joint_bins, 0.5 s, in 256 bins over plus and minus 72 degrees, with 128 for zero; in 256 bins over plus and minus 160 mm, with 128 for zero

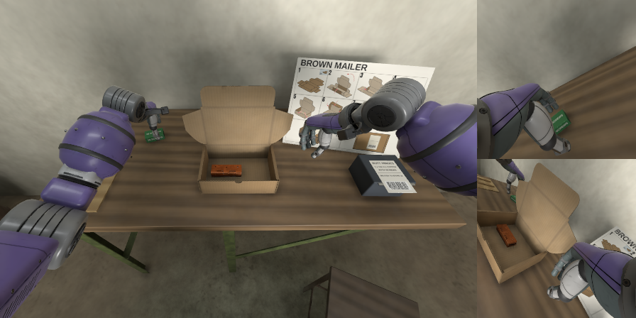R joints 73 55 -45 111 58 -70 19, 532 -200 939, 0 0 -100, 90 43 0, 21, tips 15 29 125, 21 65 126, 4 64 125, -13 65 121. L joints 69 26 -23 75 14 -68 30, 688 288 890, 15 5 -99, -96 -25 -15, 65, tips 15 -7 125, 21 -86 126, 4 -87 125, -12 -88 122. Torso joints 426. Base. Head 0 48. Camera 167 0 1306, 67 0 -74, 0 -100 0

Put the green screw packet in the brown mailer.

128 128 128 128 128 128 128 54 128 128 128 128 128 128 128 128 128 128 128 128 143 121 128 92 122 149 127 173 128 128 128 128 127 128 128 128 128 128 128 128 128 128 128 128 128 128
